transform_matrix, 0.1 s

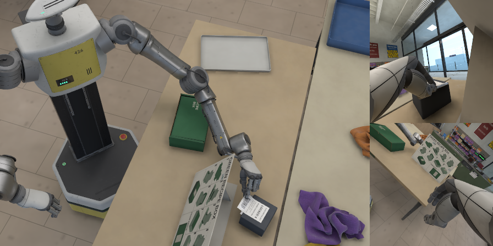R 538 -301 231, -1 0 -100, 58 82 -1, 34, tips 14 26 134, 25 76 135, 7 76 136, -12 77 131. L 816 418 94, 63 -50 -60, -74 -14 -66, 0, tips 18 -44 133, 19 -55 135, 7 -48 68, -11 -45 61. Base. Camera 1303 -165 1713, -48 28 -83, 49 87 1
right matrix: -0.816 0.578 -0.015 0.538 0.578 0.816 -0.004 -0.301 0.010 -0.012 -1.000 0.231; gripper: 0.034; thumb: 0.014 0.026 0.134; index: 0.025 0.076 0.135; middle: 0.007 0.076 0.136; ring: -0.012 0.077 0.131
left matrix: -0.241 -0.741 0.627 0.816 -0.857 -0.140 -0.496 0.418 0.455 -0.657 -0.601 0.094; gripper: 0.000; thumb: 0.018 -0.044 0.133; index: 0.019 -0.055 0.135; middle: 0.007 -0.048 0.068; ring: -0.011 -0.045 0.061
base: 0.000 0.000 0.000

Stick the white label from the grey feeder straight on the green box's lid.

right matrix: -0.816 0.578 -0.014 0.537 0.578 0.816 -0.005 -0.301 0.008 -0.012 -1.000 0.232; thumb: 0.014 0.025 0.134; index: 0.025 0.076 0.136
left matrix: -0.239 -0.745 0.623 0.815 -0.857 -0.140 -0.496 0.418 0.456 -0.653 -0.605 0.109; thumb: 0.022 -0.079 0.114; index: 0.027 -0.016 0.110; ring: -0.011 -0.046 0.060
